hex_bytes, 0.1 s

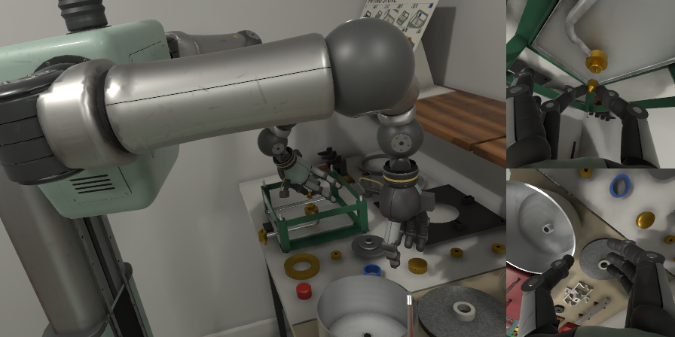R 208 492 660, -1 100 -1, 64 2 77, 49, tips 0 -35 145, 23 32 146, 0 33 146, -23 33 147. L 73 540 1058, 35 86 38, -82 8 56, 10, tips 0 16 144, 23 -84 142, 0 -12 146, -23 -85 142. Base. Camera 1448, -7 38 92, 99 17 0

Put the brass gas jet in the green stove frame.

8008008008008008009BD80080080080080080080080080080080080081081481D8387C7789FFF800800800800800800800800800800800800800800800
